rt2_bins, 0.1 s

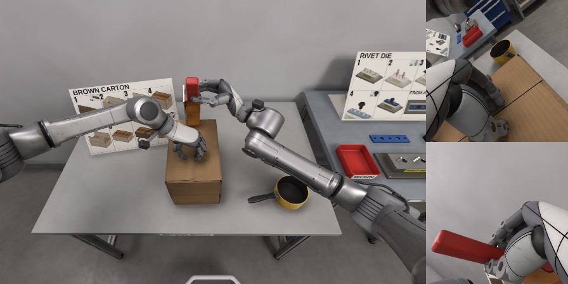R 633 54 1183, -6 100 0, 98 6 18, 17, tips 16 33 134, 25 63 135, 7 70 135, -11 75 131. L 536 78 988, 0 -1 -100, 0 100 -1, 22, tips 16 -33 133, 24 -71 135, 7 -72 135, -12 -74 131. Base. Head 0 52. Camera 130 0 1589, 62 0 -79, 0 -100 0

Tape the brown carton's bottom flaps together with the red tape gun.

0 116 127 128 128 128 128 250 128 128 128 128 128 128 128 128 128 128 128 128 128 128 128 128 128 128 188 128 128 128 128 128 128 128 128 128 128 128 128 128 128 128 128 128
